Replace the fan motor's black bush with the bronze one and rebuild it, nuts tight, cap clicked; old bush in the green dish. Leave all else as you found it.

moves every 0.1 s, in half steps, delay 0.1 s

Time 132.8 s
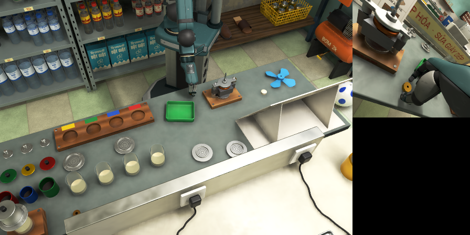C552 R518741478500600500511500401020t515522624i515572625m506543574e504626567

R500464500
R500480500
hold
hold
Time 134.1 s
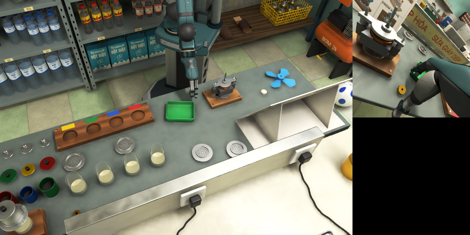C552 R518735478500600500511500401096t516488623i523605624m506602625e503625572

hold
R500490500
R500480500t500506501i500494500m500494500
R506458500t500511501i500488500m500488500
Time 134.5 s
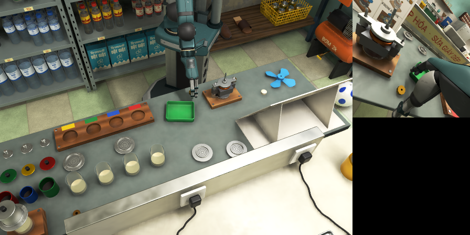C552 R518734478500600500511500401096t515488623i524604625m506606625e503625573

R514438498500498500500t500515501i500488500m500488500
R533426495500492500500t500506500i500496500m500489500
R551428492500488500500t500505500i500497500m500495500
R566442488500484500500t500501500i500498500m501500500
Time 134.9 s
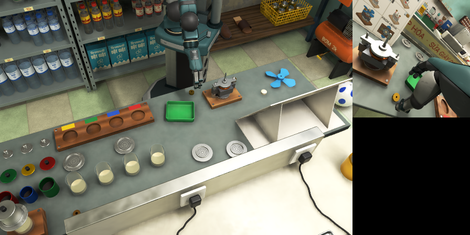C552 R523721477500600500515500401075t515502624i524592625m506592625e503624580

R579454487500482500500t500506500i500496500m500499500
R588470488500480500500t500501500i500499500m500499500
R592486488500480500500t500505500i500497500m500496500
R590508487499482498500t500499500i500501500m500498500
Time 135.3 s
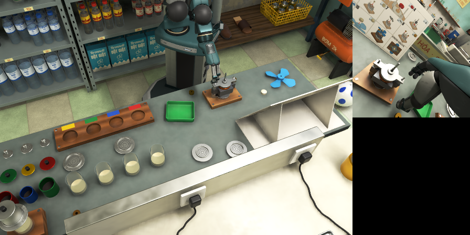C552 R539712474500600500529500404070t515505624i524589625m506591625e504624579

R578528490499486498500i500501500
R550540495499492498500i500501500
R520542501
R505534502
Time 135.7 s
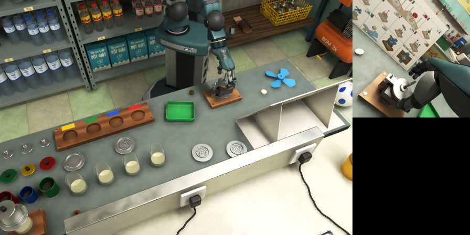C552 R552718472500600500537500407069t515505624i524589625m506589625e508626571

R503522501500500500500
R501512502
hold
hold
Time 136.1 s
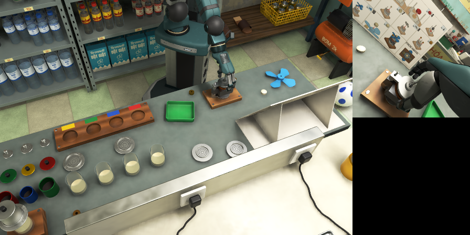C552 R552722472500600500537500407069t515505624i524589625m506589625e509626569

Rt500505500i500495500m500495500
hold
R500500500i500495500m500495500
Rt500504500i500495500m500495500
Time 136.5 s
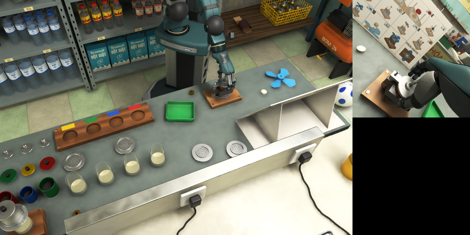C552 R552722472500600500537500407061t515509624i524585625m506585625e509626569

Rt500504500i500495500m500495500
Rt500504500i500495500m500495500
R500500500t500499500i500495500m500495500
Rt500501500i500499500m500499500
Rt500507500i500498500m500498499
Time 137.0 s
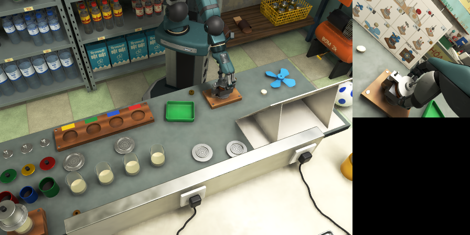C552 R552722472500600500537500407054t515510625i524579625m506579626e509626569

Rt501514499i500496500m500496499
Rt501515498i499495499m500494498
Rt501514498i499493499m500492498
Ri499492499
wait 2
R500486500
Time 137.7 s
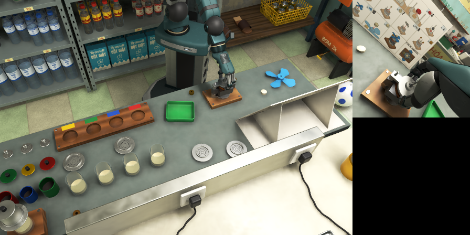C552 R552722472500600500537500407051t516513624i524579625m506579625e509626569

R500466500
R500432500
R503406503500498500500
R525414520500492500500
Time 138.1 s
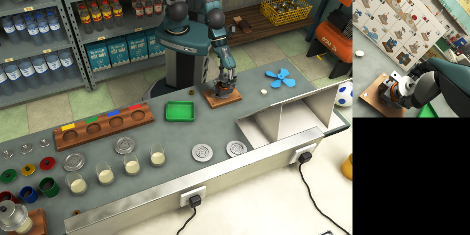C552 R552712472500600500537500407051t516513624i524579625m506579625e508625572

R553442539500486500500
R571480551500480500500
R579510556500478500500
R581534555500478500500
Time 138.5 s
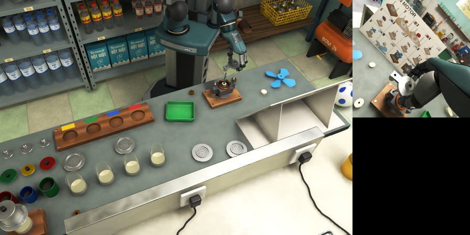C552 R563703480500600499548499412051t516513624i524579625m506579625e506624578

R579552554502478499500
R570566549502482499500
R561578544502484499500
R552588537499486498500
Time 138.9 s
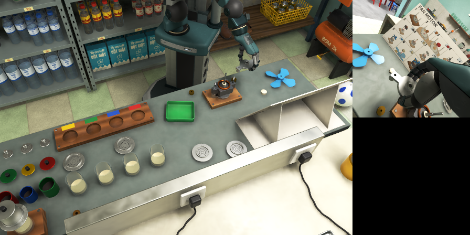C552 R578714490500600500560500420051t516513624i524579625m506579625e509625577

R540594529499490498500
R525592520500494500500
R514586514
R508564508
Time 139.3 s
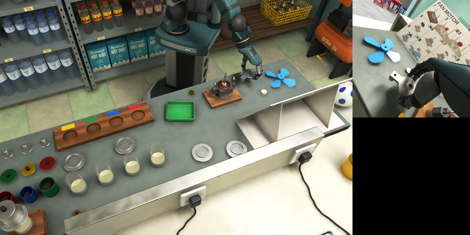C552 R585733495500600500565500424051t516513624i524579625m506579625e517627569

R503540503499500498500t500511499i500495499m500495499
R501520502t500504500i500498500m500498500
R498508501500500500500t500499500i500501500m500501500
R500500500t500497500i500503500m500503500
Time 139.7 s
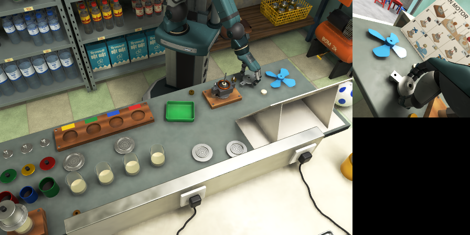C552 R586741496500600500565500424052t515512624i524579625m506579625e521629565

Rt500495500i500505500m500505500
Rt500491500i500510500m500510500
Rt500494500i500508500m500508500
Rt500497500
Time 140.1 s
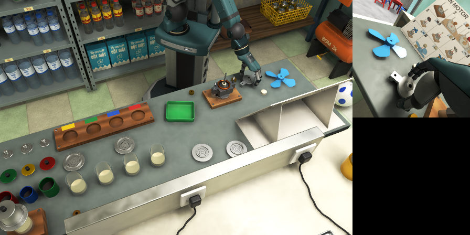C552 R586741496500600500566500424067t515505624i524587625m506587625e521629564

Ri500501500m500501500
Rt500501500
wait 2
R500474500
R497448497t500499500
R479434487500506500500
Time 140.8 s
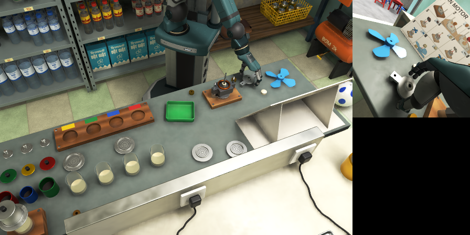C552 R586739496500600500566500424070t515504624i524590625m506590625e520629566

R461434475500510500500
R448440463500514500500
R439448456500518500500
R433454452501520502500
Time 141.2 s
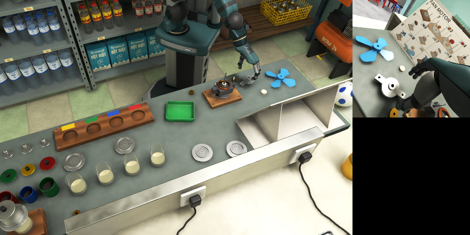C552 R579726491500600499560499420071t515503624i524590625m506590625e513626572

R429460449501520502500
R427466448500520500500
R426472446500520500500
R427490448501518502500
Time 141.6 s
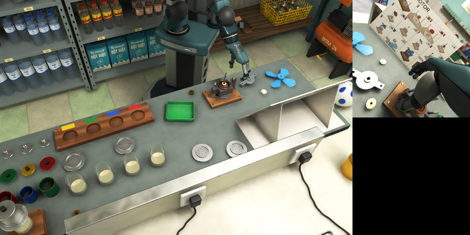C552 R565717481501600500548500412071t515503624i524590625m506590625e509625574

R433512454499516503500
R455542471498510501500
R480562489
R492556497
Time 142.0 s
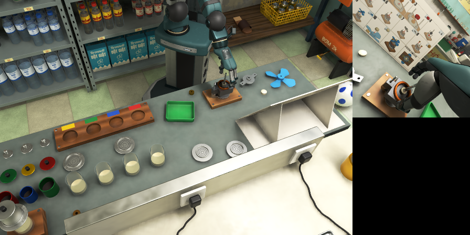C552 R553719472500600500538500407071t515503624i524590625m506590625e509626570

R497536499
R498516501500500500500
hold
hold
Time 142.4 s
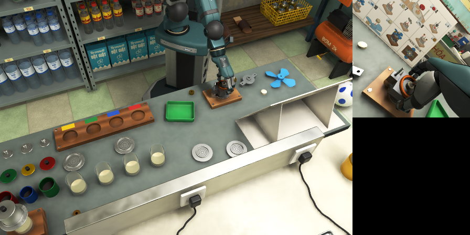C552 R552728472500600500537500407071t515503624i524590625m506590625e510627566

R500500500t500505500i500495500m500495500
hold
R500502500t500505500i500495500m500495500
Rt500505500i500495500m500495500
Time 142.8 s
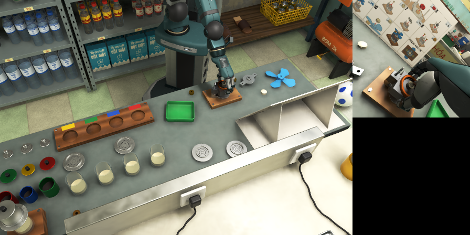C552 R552728472500600500537500407063t515507624i524585625m506585625e510627566

R500500500t500504500i500495500m500495500
Rt500504500i500495500m500495500
Rt500504500i499500500m500501500
Rt500511499i499495500m500495499
Rt501523497i499489499m500489498
Rt502532493i499482498m499483496
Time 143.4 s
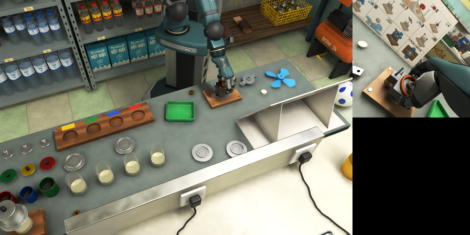C552 R552728472500600500537500407053t515513624i524581626m506581625e510627566

Ri499483497
Rt502533492i498481497m499482495
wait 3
R498492501
R498482501
R500462500
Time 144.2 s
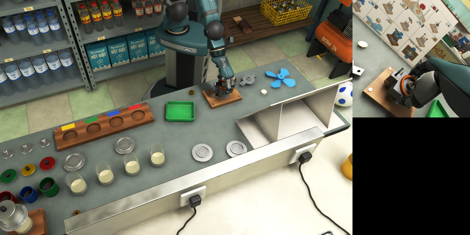C552 R552728472500600500537500407052t515513624i523580625m506580625e510627566

R500444500
R500422500
R497408499
R498402501
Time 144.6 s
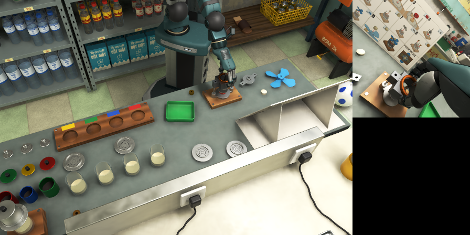C552 R552715472500600500537500407052t515513625i523580626m506580625e508626571

R498410494
R493436466500504500500
R487468436500508500500
R484506418500510500500
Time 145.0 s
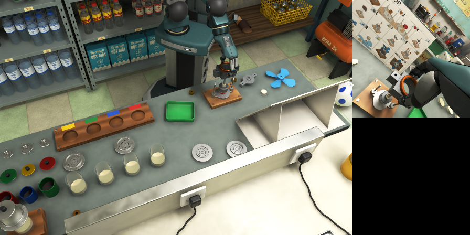C552 R551699468500600500535500407052t515513625i523580626m506580625e506625575

R482534414500510500500
R483550416500508500500
R482558421498508501500
R483564427497506499500
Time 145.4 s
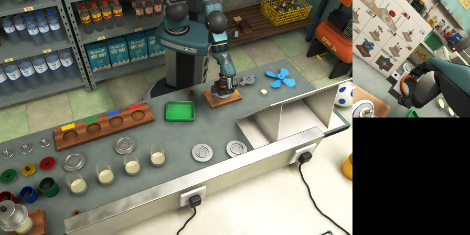C552 R548708450500600501529501404052t515513625i523580626m506580625e510629559

R483568433497506499500
R486576439498506501500
R487580447
R489580463498504501500
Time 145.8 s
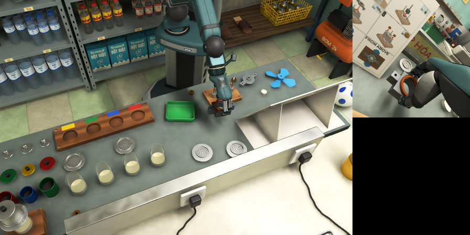C552 R545724436500600501525501403052t515513625i523580626m506580625e513637543

R493574479
R496556491
R497538499t502526495i500487498m500487497
R498518501t500509499i500495499m500496499
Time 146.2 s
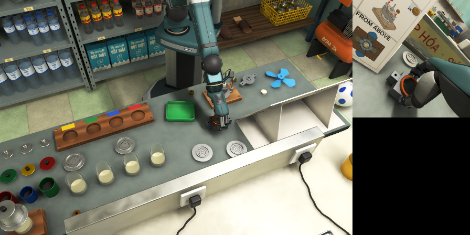C552 R544738431500600500524500403052t515513625i523580626m506580625e515643534

Rt500499500i500501500m500501500
R498500501500500500500t500497500i499503500m500503500
Rt500496500i499505500m500505500
Rt500489500i500512500m500512500
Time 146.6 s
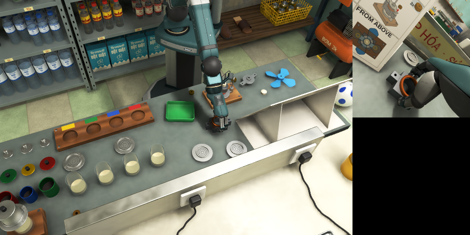C552 R544739431500600500524500403057t515510625i523582625m506582625e515644533

Rt500492500i501508500m500508500
Rt500496500i501503500m500503500
Rt500501500
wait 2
R500472500
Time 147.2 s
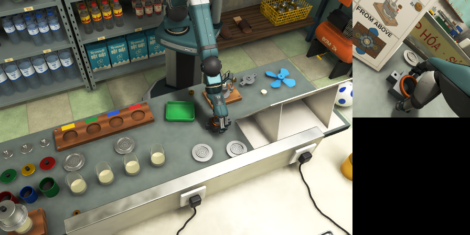C552 R544740431500600500524500403072t515503625i524590626m506590625e515644533

R499442503t500505500i500495500m500495500
R494422518t500510500i500490500
R491418536i500496500m500495500
R488424559t500503500i500496500m501495500
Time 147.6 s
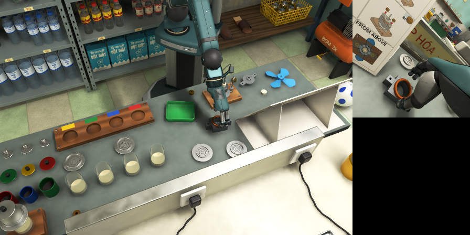C552 R543729433500600500524500403063t515508625i524585626m506586625e514640538

R488438576t500498500i500499500m501499500
R497454588500496500500t500504500i500496500m500498500
R508466594500494500500t500502500i500498500m500497500
R522478595503490501500t500506499i500497499m500495499
